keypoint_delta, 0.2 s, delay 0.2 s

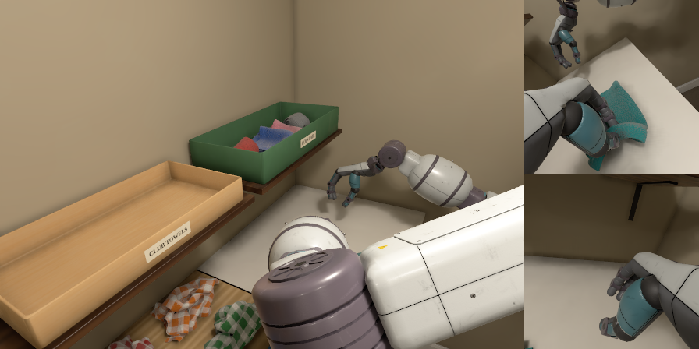R 258 614 1109, -35 92 -17, -60 -8 79, 44, tips 21 26 153, 30 90 155, 5 91 155. L 175 673 756, 2 100 5, -42 6 -91, 7, tips 22 -45 152, 29 -72 154, 5 -73 154. Base. Camera 1518, -2 41 91, 100 5 0

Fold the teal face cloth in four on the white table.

R500500500498500504503501497t500500500i500499500m500500500 L515481533502499498496501484t500490497i500507499m501504499 B500500500
